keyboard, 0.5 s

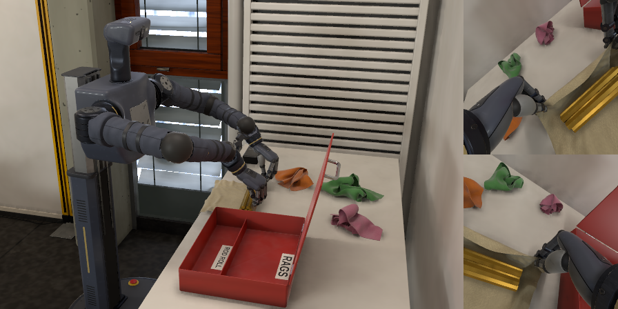R 93 881 1740, 4 99 15, 96 0 -27, 0, tips 15 41 125, 22 50 126, 4 49 126, -12 47 122, -28 49 109. L 139 891 1946, -5 99 -10, -91 0 41, 0, tips 14 -40 126, 21 -52 126, 3 -49 126, -13 -47 122, -28 -48 109. Base. Camera 1747, 0 38 93, 100 0 0

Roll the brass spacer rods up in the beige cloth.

R> a3 r1 w1 k1 L> a4 r4 w3
